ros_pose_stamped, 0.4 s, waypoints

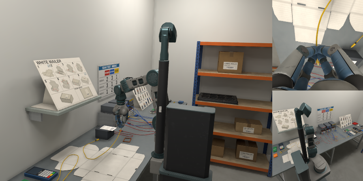R 157 492 184, 14 3 -99, 58 81 11, 0, tips 0 -7 160, 10 0 159, 0 7 160, -9 0 160. Base. Camera -1210 -106 731, 92 33 -20, 35 -94 3
pose: {position: {x: 0.1570, y: 0.4919, z: 0.1844}, orientation: {x: 0.310, y: 0.948, z: 0.036, w: 0.061}}
gripper: {position: 0.0000}
thumb: {thumb_x: 0.0000, thumb_y: -0.0072, thumb_z: 0.1595}
index: {index_x: 0.0097, index_y: 0.0000, index_z: 0.1594}
middle: {middle_x: 0.0000, middle_y: 0.0073, middle_z: 0.1601}
ring: {ring_x: -0.0093, ring_y: 0.0000, ring_z: 0.1604}
base: {forward: 0.0000, left: 0.0000, turn_left: 0.000}

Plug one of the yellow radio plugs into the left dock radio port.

pose: {position: {x: 0.1505, y: 0.4623, z: 0.2410}, orientation: {x: 0.163, y: 0.982, z: 0.055, w: 0.077}}
thumb: {thumb_x: 0.0000, thumb_y: 0.0353, thumb_z: 0.1229}
index: {index_x: -0.0440, index_y: 0.0000, index_z: 0.1026}
middle: {middle_x: 0.0000, middle_y: -0.0468, middle_z: 0.1000}
ring: {ring_x: 0.0460, ring_y: 0.0000, ring_z: 0.1003}
base: {forward: -0.0001, left: 0.0000, turn_left: 0.000}
